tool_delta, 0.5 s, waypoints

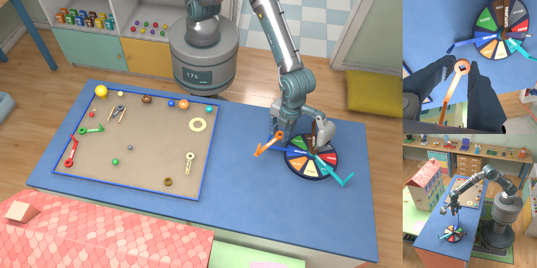R 274 852 559, 6 100 -6, 75 -9 -66, 30. Base. Camera 1009, -1 83 56, 100 1 0

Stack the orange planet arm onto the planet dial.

R590617501500499516490 B500500500
